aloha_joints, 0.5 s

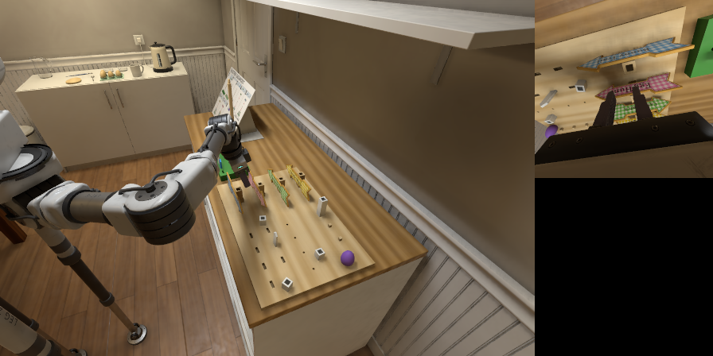R joints 46 103 -90 113 88 -79 69, 742 87 945, 26 0 -96, 0 100 0, 30. Torso joints 621. Base. Camera 561 -578 1498, 29 73 -62, 93 -37 1
[0.808, 1.799, -1.566, 1.975, 1.536, -1.380, 1.196, 0.27, 0.621, 0.000, 0.000, 0.000]

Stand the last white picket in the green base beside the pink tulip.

[1.074, 1.750, -1.587, 1.946, 1.524, -1.321, 0.903, 0.27, 0.622, 0.000, 0.000, 0.000]
